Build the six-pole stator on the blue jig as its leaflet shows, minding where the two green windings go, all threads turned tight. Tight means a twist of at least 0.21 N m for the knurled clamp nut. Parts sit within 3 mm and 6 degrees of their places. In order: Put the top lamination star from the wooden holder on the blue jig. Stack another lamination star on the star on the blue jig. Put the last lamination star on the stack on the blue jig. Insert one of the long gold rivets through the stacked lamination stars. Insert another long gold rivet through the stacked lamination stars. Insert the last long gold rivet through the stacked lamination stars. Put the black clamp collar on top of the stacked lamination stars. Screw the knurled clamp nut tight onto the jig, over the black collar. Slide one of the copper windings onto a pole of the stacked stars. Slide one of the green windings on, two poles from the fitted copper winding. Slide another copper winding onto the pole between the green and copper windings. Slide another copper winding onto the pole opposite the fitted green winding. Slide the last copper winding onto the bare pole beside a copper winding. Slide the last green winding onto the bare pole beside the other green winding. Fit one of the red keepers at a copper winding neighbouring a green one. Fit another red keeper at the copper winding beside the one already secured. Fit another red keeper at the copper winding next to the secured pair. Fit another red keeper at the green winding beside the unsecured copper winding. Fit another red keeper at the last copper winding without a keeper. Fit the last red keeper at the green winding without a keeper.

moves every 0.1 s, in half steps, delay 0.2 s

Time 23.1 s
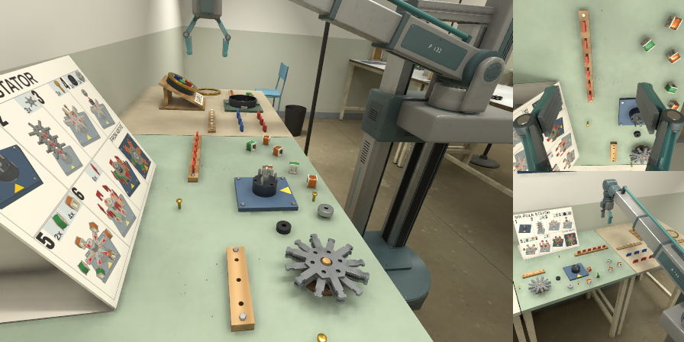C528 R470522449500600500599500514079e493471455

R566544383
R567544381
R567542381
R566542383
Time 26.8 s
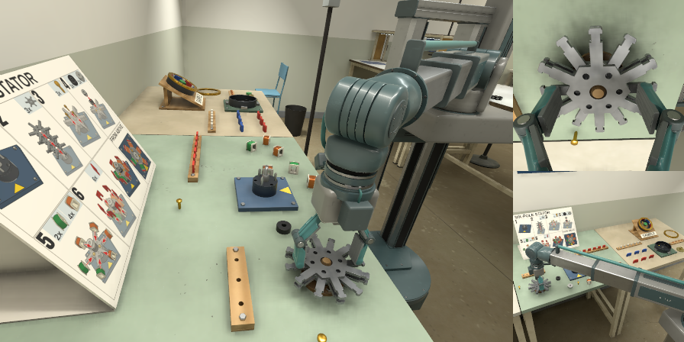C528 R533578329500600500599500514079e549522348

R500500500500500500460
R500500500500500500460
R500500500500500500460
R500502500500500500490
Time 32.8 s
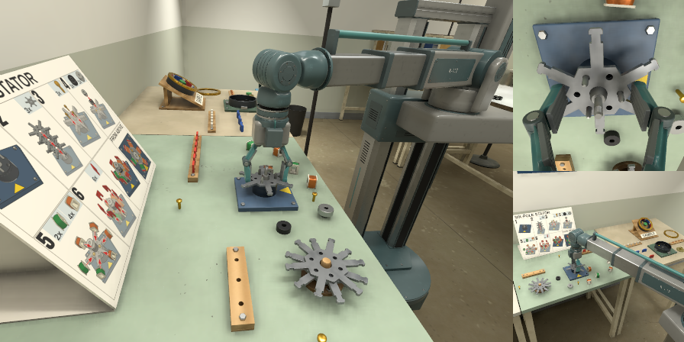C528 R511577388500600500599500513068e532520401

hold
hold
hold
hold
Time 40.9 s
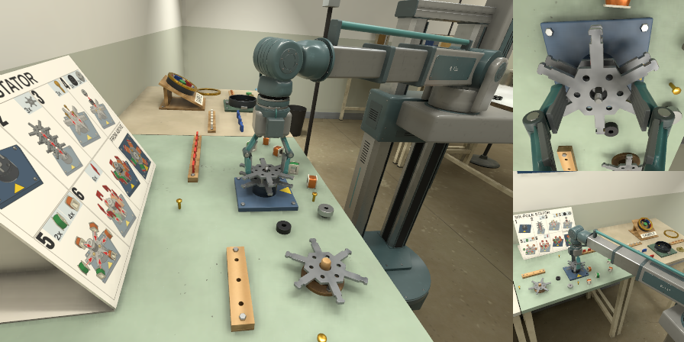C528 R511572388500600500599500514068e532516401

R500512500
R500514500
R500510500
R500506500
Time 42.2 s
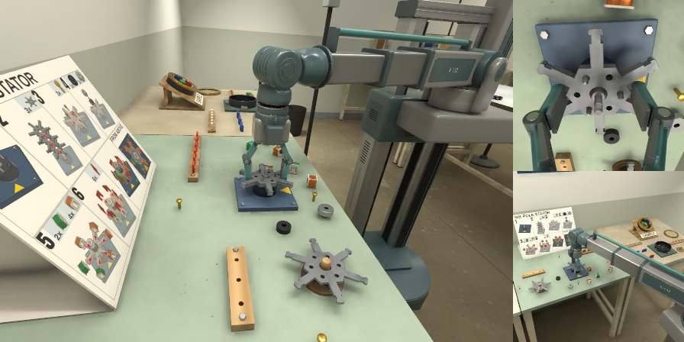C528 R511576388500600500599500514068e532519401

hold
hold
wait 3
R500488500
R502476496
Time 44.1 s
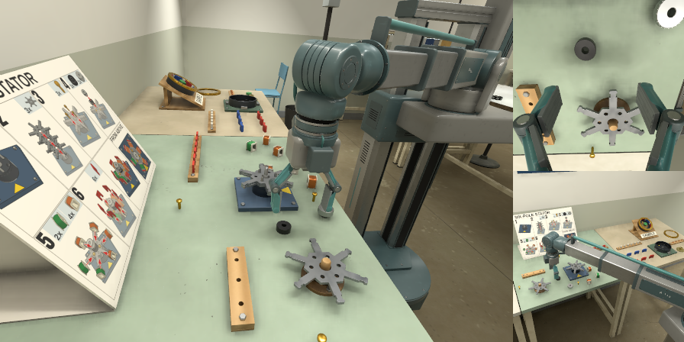C528 R526571349500600501599500514079e543514368

R532522420
R521516444
R511510470
hold
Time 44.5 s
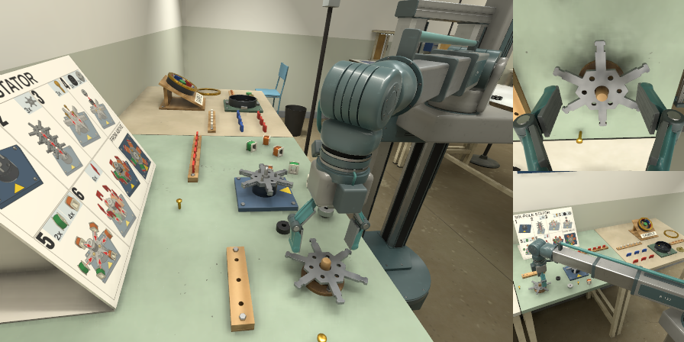C528 R532575332500600501599500513080e548518352

R502502496
hold
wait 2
R500512500
R500524500
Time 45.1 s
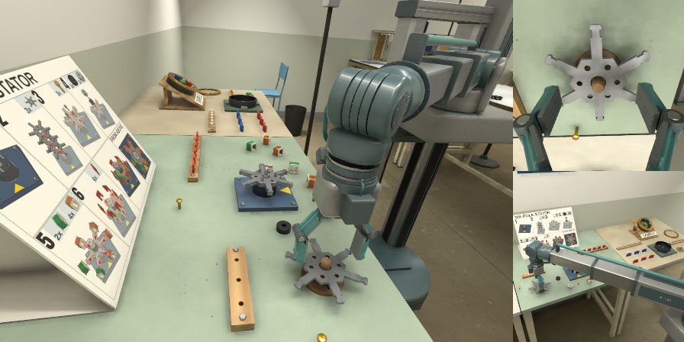C528 R533576329500600500599500513080e549519348

R500532500
R500532500
R500522500
R500512500
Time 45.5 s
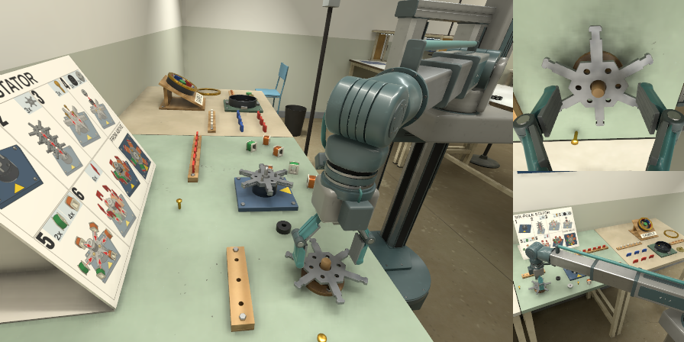C528 R533579329500600500599500514079e549522348

hold
R500502500500500500460
R500500500500500500460
R500500500500500500460
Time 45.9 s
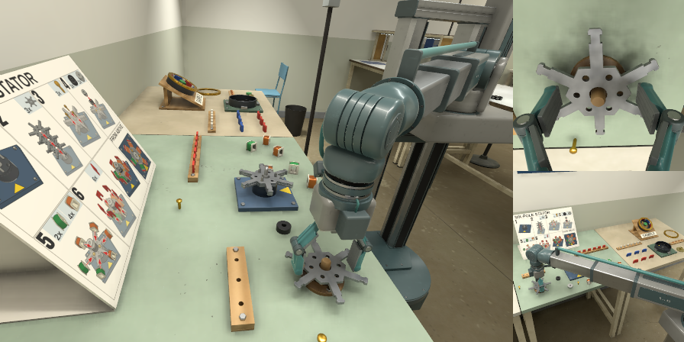C528 R533582329500600500599500514080e549524348

R500500500500500500460
R500500500500500500490
R500500500500500500490
R500500500500500500490
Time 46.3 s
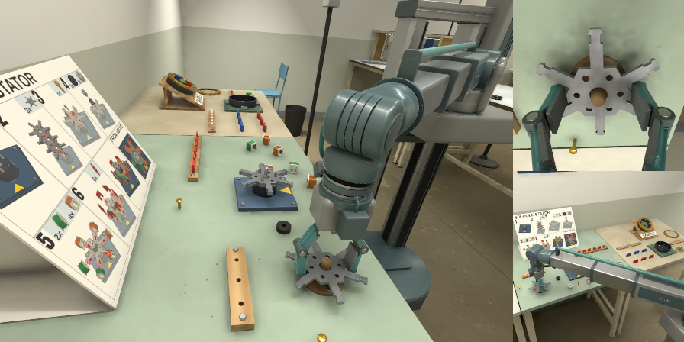C528 R533582329500600500599500514069e549524348

hold
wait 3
R500486500
R500470500
R499450502
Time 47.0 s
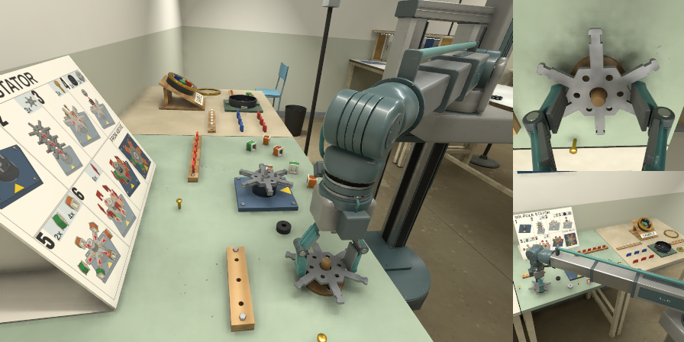C528 R533582329500600500599500514068e549524348

R497436507
R490430528
R481430553
R470438581
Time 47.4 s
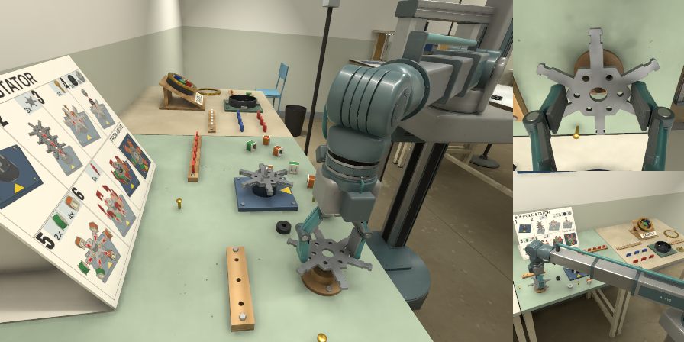C528 R532574330500600500599500514068e549518348

R461452601
R456464612
R456476618
R455486620
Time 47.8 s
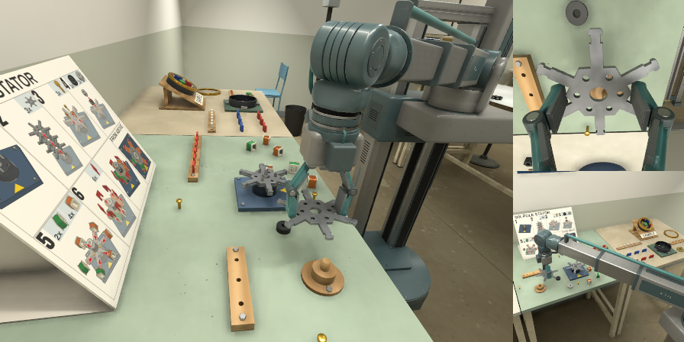C528 R527564344500600500599500514068e546509359

R455494620
R455502620
R453508619
R456516612
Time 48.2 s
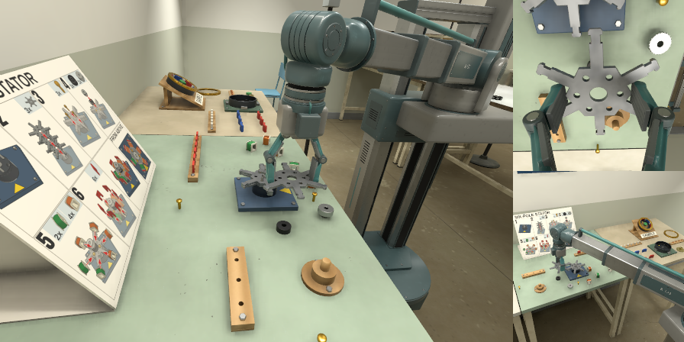C528 R520561364500600500599500514068e540507378

R461522601
R472524577
R481520553
R490512528
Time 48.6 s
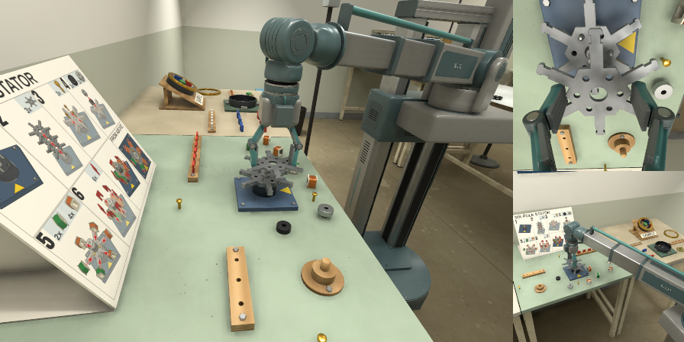C528 R513564383500600500599500513068e534509395

hold
hold
R500500500
hold
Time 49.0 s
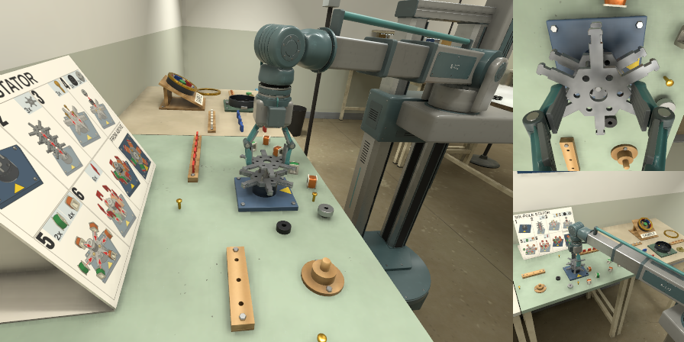C528 R511567388500600500599500513068e532511401

hold
R500500500
R500504500
R500508500
R500512500
R500512500
R500514500
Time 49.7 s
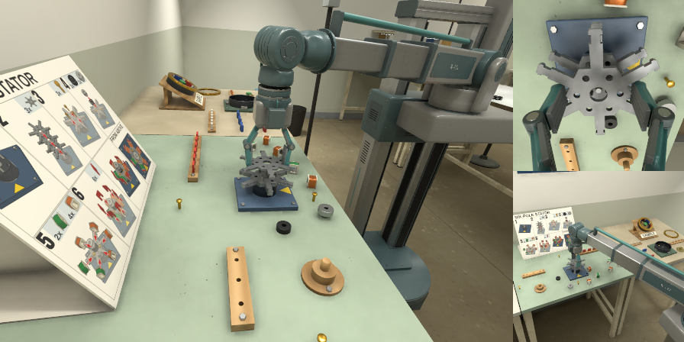C528 R511567388500600500599500514068e532512401

R500512500
R500512500
R500512500
R502514501
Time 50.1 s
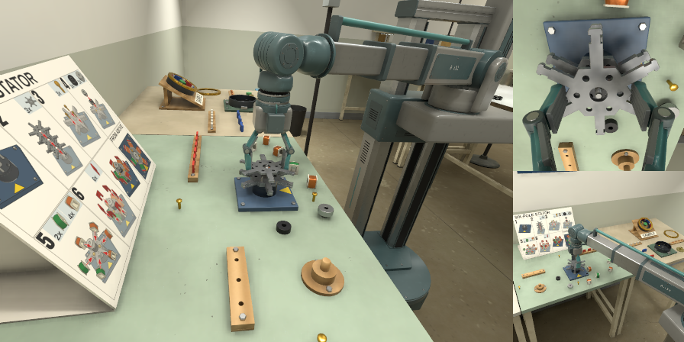C528 R511570388500600500599500514068e532514401

R502514501
R500514500
R500514500
R500512500
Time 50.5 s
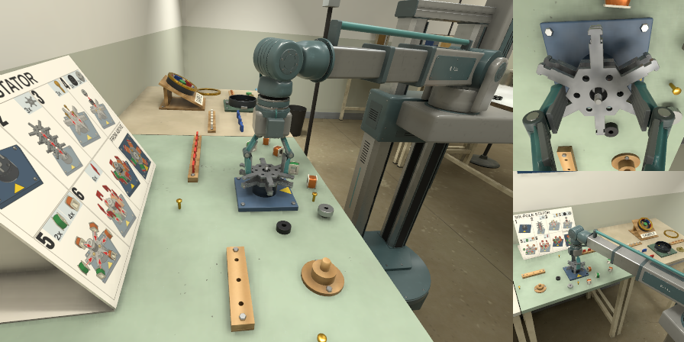C528 R511572388500600500599500514068e532516401

R500510500
hold
hold
R500504500500500500511
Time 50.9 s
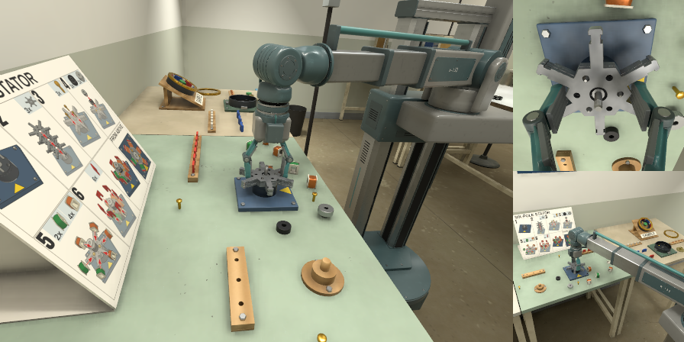C528 R511575388500600500599500514068e532518401

hold
hold
hold
hold
hold
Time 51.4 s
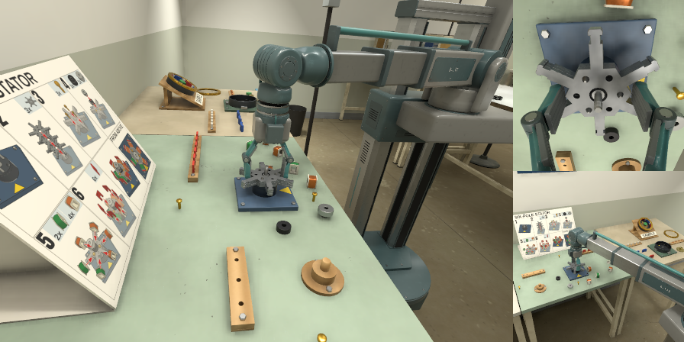C528 R511575388500600500599500514075e532519401

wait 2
R500484500
R504468500500502500500
R518442499500508500500
R539426500500516500460
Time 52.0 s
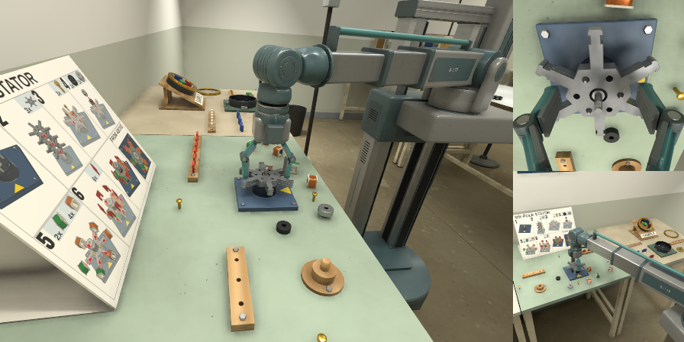C528 R511575388500600500599500514080e532518401

R568424500500526500460
R590438501500536500460
R599476499500542500460
R598518496500544500460
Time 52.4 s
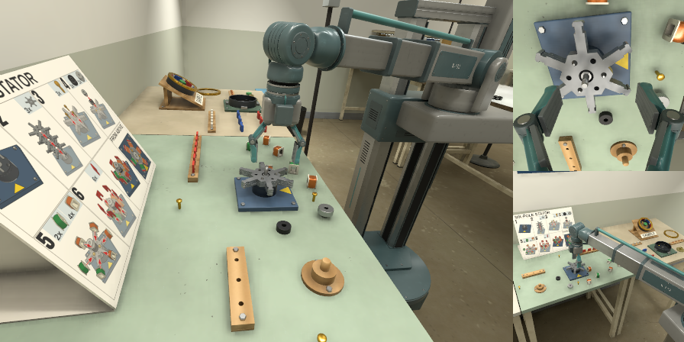C528 R516564388500600500600500506075e538509401

R587556493501544498500
R570576490501544498500
R548570491498536499500
R530554492498526499500
